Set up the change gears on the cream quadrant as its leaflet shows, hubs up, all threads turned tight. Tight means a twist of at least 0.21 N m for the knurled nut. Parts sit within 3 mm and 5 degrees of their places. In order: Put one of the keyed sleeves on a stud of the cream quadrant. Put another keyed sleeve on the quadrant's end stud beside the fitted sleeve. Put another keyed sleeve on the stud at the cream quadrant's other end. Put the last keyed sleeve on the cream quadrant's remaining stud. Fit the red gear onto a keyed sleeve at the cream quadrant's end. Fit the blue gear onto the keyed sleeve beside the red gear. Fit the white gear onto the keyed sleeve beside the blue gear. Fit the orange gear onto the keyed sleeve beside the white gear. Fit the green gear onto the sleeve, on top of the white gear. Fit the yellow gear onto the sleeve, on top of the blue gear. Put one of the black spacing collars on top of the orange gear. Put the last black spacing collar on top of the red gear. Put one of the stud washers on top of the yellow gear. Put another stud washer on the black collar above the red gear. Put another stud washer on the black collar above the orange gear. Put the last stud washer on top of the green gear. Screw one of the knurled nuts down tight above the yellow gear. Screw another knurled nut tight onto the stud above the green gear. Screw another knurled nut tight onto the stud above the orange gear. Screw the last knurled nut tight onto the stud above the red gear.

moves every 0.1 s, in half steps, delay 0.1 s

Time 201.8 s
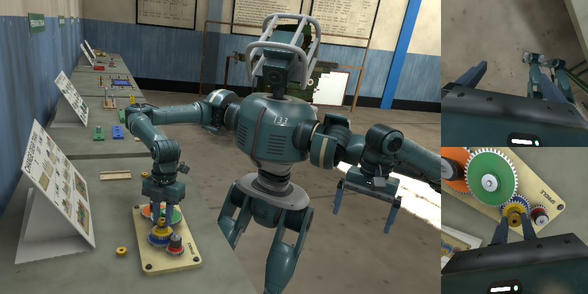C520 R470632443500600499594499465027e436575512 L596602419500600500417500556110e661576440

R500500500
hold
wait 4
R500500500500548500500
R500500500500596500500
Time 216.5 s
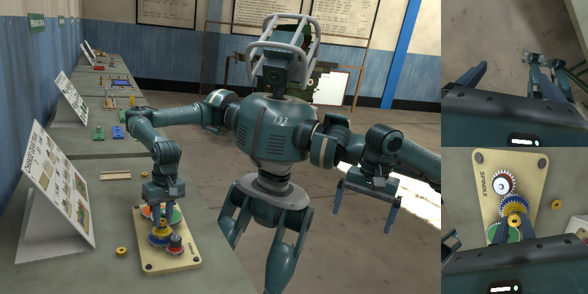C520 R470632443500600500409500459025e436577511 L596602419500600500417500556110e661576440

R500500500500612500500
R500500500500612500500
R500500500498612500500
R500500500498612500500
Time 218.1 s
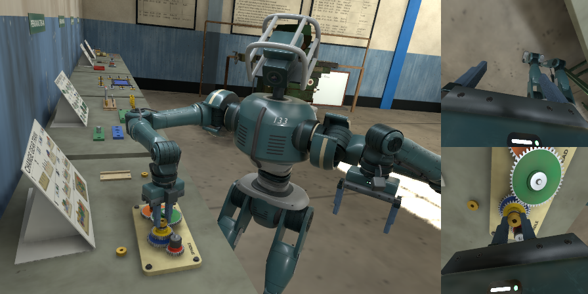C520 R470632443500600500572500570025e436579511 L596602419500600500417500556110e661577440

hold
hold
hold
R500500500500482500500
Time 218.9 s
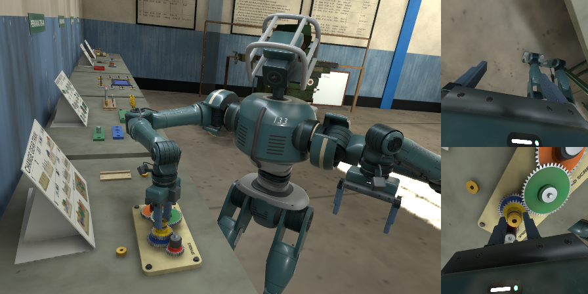C520 R470632443500600500517500599035e436579511 L596602419500600500417500556110e661577440

R500500500500388502500
R498500500500388502500
R500500500500388500500
R500500500500388500500
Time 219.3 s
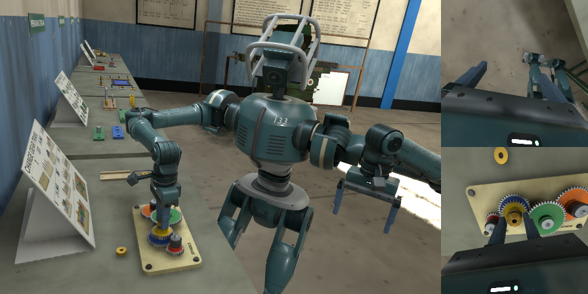C520 R470632443499600500445500583035e436579511 L596602419500600500417500556110e661577440

R500500500500388500500
R500500500500388500500
R500500500500388500500e498490502
R500500500500388500500
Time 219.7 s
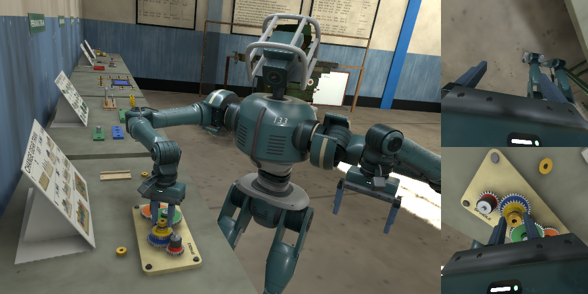C520 R470633443500600499401500513035e436578511 L596602419500600500417500556110e661577440

R500500500500388502500
R500500500500388502500
R500500500502388500500
R500500500502390500500
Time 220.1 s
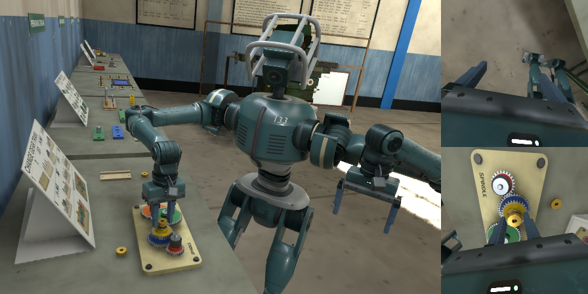C520 R470632443499600499433499426035e436577511 L596602419500600500417500556110e661576440

R500500500500388500500
R500500500500388500500
R500500500500388500500
R500500500500388500500
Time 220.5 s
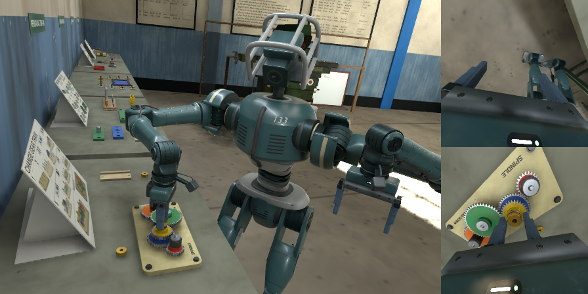C520 R470632443500600499512499401035e436576511 L596602419500600500417500556110e661576440

R500500500500388502500
R500500500500406502480
R500500500500450500500
hold
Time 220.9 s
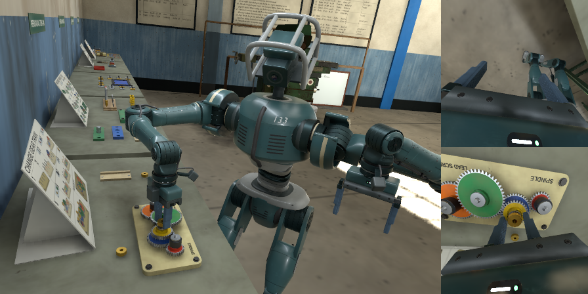C520 R470632443499600499568500427031e436576511 L596602419500600500417500556110e661576440

R500500500500498500500
hold
hold
R500500500502518500500
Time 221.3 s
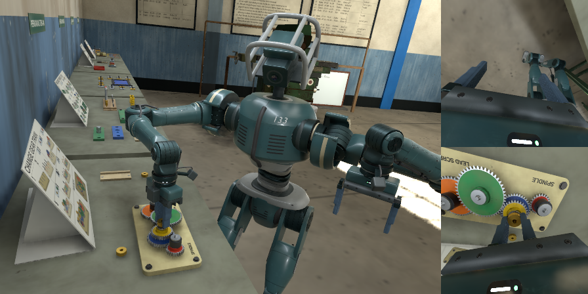C520 R470632443500600499570499429025e436576512 L596602419500600500417500556110e661576440

R500500500500562500500
R500500500500598500500e498496502
R500500500500610500500
R500500500500612500500
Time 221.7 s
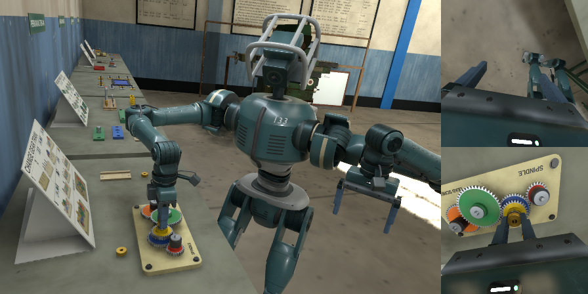C520 R470632443499600499525499403025e436576511 L596602419500600500417500556110e661577440

R500500500500614500500
R500500500498614500500
R500500500498612500500
R500500500498612500500
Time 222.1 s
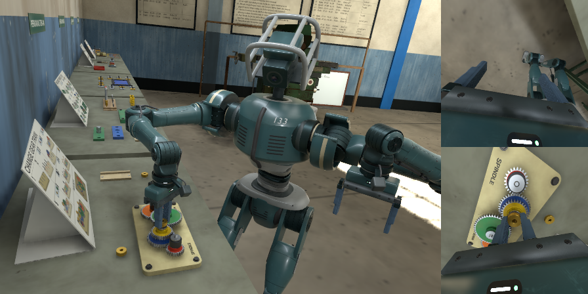C520 R470632443499600500442499418025e436577511 L596602419500600500417500556110e661577440

R500500500498612500500
R500500500498612500500
R500500500498612500500e498494502
R500500500498612500500
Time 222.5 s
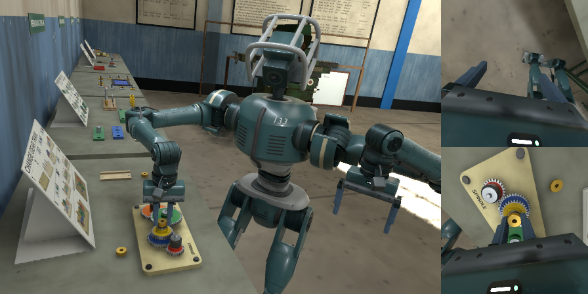C520 R470633443500600500401500489025e436578511 L596602419500600500417500556110e661577440

R500500500498612500500
R500500500498614500500
R500500500498614500500
R500500500498612500500
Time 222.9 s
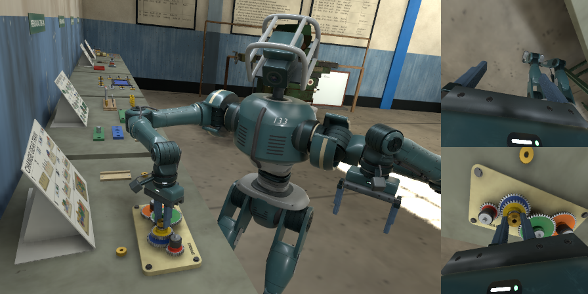C520 R470633443500600500427500568025e436577511 L596602419500600500417500556110e661577440

R500500500500612500500
R500500500500612500500
R500500500498612500500
R500500500498612500500
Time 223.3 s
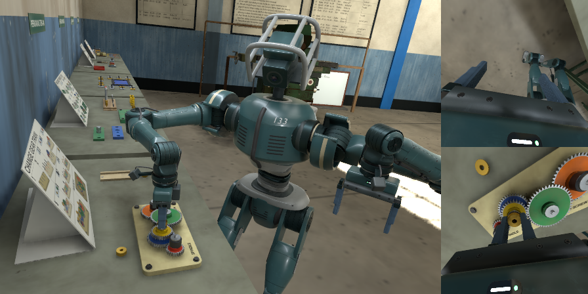C520 R470633443500600500514500599025e436579511 L596602419500600500417500556110e661577440

R500500500498612500500
R500500500498596500500
R500500500498552500500
hold
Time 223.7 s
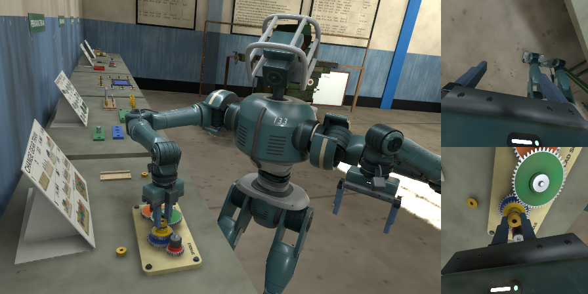C520 R470633443500600500571500570025e436580511 L596602419500600500417500556110e661577440

hold
R500500500498500500510
hold
hold
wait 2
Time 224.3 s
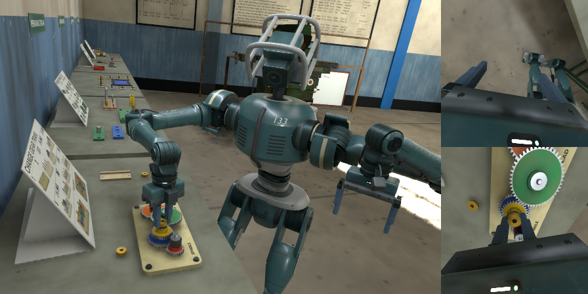C520 R470633443500600500572500570025e436580511 L596602419500600500417500556110e661577440

R500500500500500500500
R500500500500498500500
R500500500500462500500
R500500500500416500500
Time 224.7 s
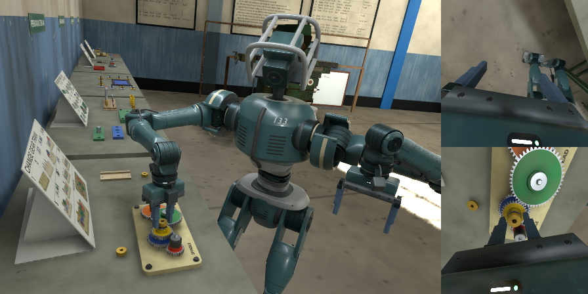C520 R470633443500600499568501573035e436580511 L596602419500600500417500556110e661577440

R498500500500394500500
R498500500500388500500e500486498
R500500500500388502500
R500500500500388502500
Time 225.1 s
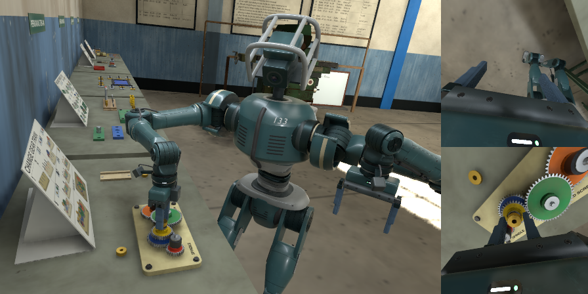C520 R470633443500600499495501600035e436578511 L596602419500600500417500556110e661577440

R500498500500388500500
R500500500502388500500
R500500500500388500500
R500500500500386500500
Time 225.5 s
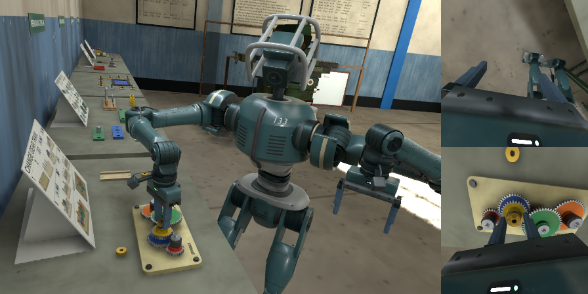C520 R470633443500600500422500562035e436578511 L596602419500600500417500556110e661577440

R500500500500388500500
R500500500500388502500
R500500500500388502500
R500500500502388500500
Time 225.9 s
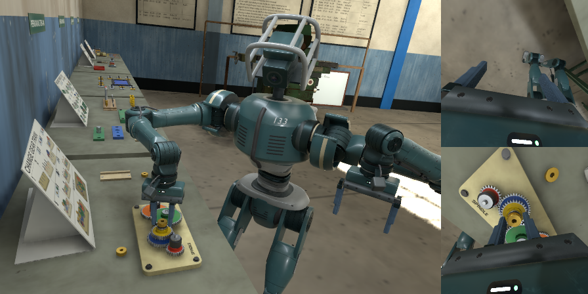C520 R470633443499600499400499492035e436577511 L596602419500600500417500556110e661577440

R500500500502388500500
R500500500500388500500
R500500500500388500500
R500500500500388500500e498490502
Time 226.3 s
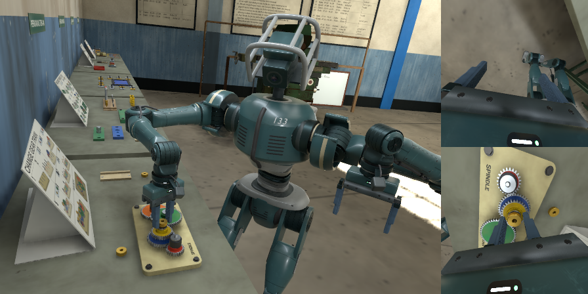C520 R470633443499600499450499414035e436577511 L596602419500600500417500556110e661577440

R500500500500388500500
R500500500500388500500
R500500500500388502500
R500500500500390502480
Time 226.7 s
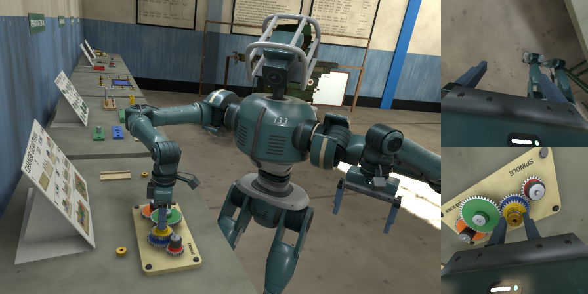C520 R470633443500600499533499405035e436576511 L596602419500600500417500556110e661577440

R500500500500426500500
R500500500502472500500
hold
R500500500500504500500
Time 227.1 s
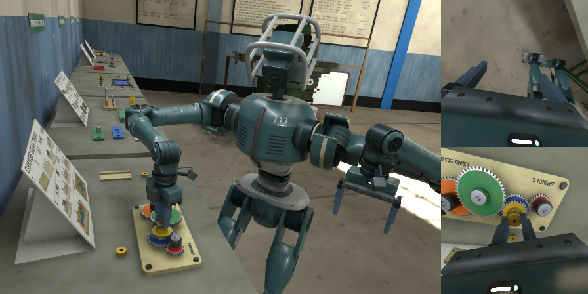C520 R470633443500600499570500429025e436576511 L596602419500600500417500556110e661577440

R500500500500542500500
R500500500500588500500
R500500500500610500500
R500500500500614500500
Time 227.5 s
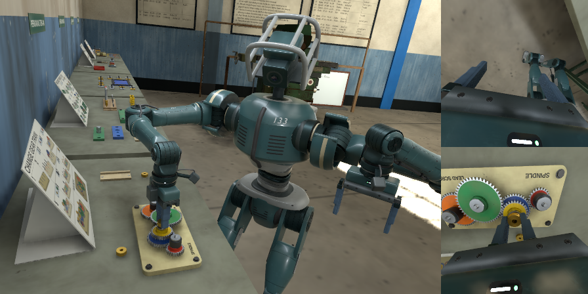C520 R470633443500600499543500410025e436576511 L596602419500600500417500556110e661577440

R498500500498616500500
R498500500498618500500
R498500500498618500500e498494502
R498500500498618500500
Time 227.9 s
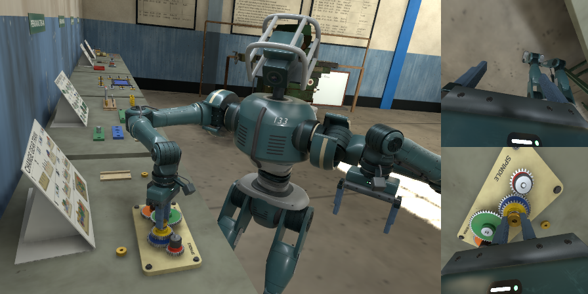C520 R470633443500600500447500415025e436577511 L596602419500600500417500556110e661577440

R500500500498616500500
R500500500498616500500
R500500500498616500500
R500500500498616500500
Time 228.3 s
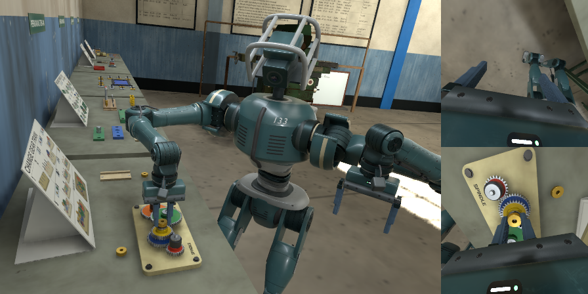C520 R470633443500600500401500487025e436577511 L596602419500600500417500556110e661577440

R500500502498618500500
R500500502500616500500
R500500502500616500500
R500500500500616500500
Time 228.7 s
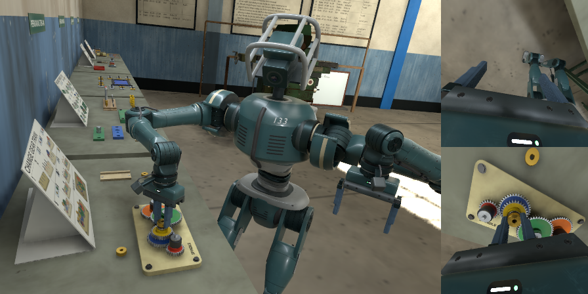C520 R470633443499600500428500569025e436578511 L596602419500600500417500556110e661577440

R500500500500616500500
R500500500498616498500
R500500500498616498500e498496502
R500500500500614500500
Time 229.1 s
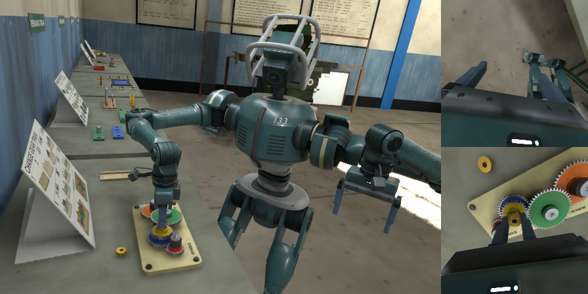C520 R470633443500600500496500600025e436579511 L596602419500600500417500556110e661577440

R500500500500576500500
R500500500500530500500
hold
hold
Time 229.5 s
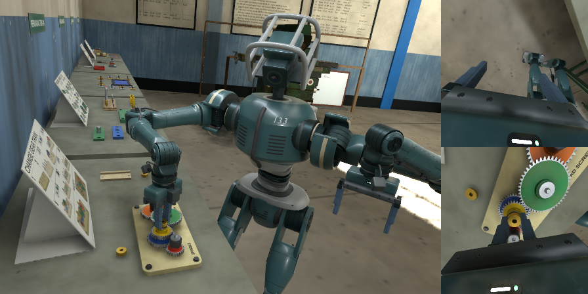C520 R470633443500600500551500586025e436579511 L596602419500600500417500556110e661577440

R500500500500500500510
hold
hold
hold
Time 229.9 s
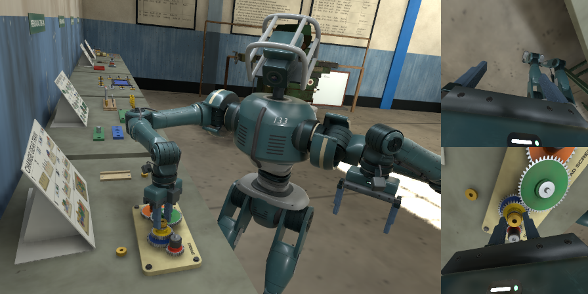C520 R470633443500600500551500586035e436579511 L596602419500600500417500556110e661577440

R500500500500484500500
R500500500500444500500
R500500500500412500500
R500500500500400500500
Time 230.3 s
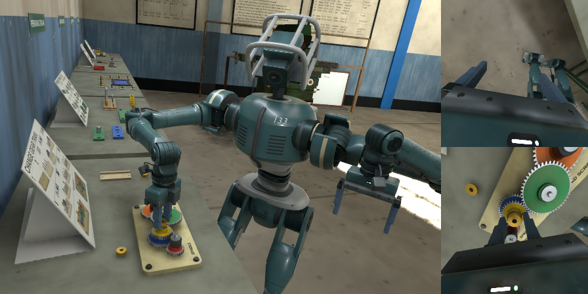C520 R470633443500600500525500597035e436579511 L596602419500600500417500556110e661577440

R500500500500398500500
R500500500500398500500
R500500500500396500500
R500500500500396500500
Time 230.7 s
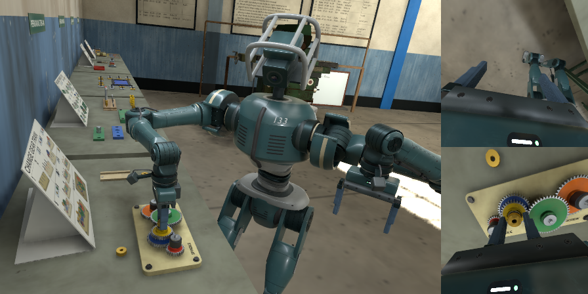C520 R470633443500600500450500586035e436578511 L596602419500600500417500556110e661577440

R500500500500396500500
R500500500500396500500
R500500500500396500500
R500500500500398500500
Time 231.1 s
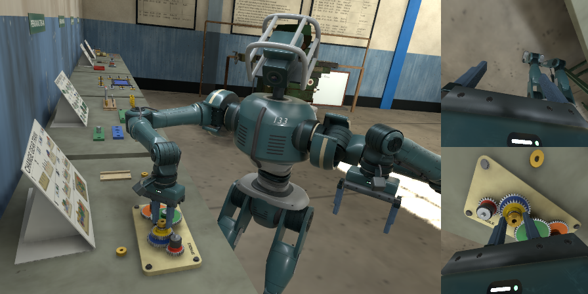C520 R470633443500600500403500525035e436578511 L596602419500600500417500556110e661577440

R500500500500414500480
R500500500500454500500
hold
hold
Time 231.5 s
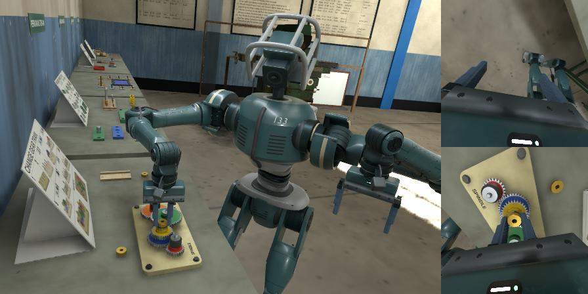C520 R470633443500600500403500475026e436578511 L596602419500600500417500556110e661577440

R500500500500516500500
R500500500500552500500
R500500500500580500500e498494502
R500500500500590500500
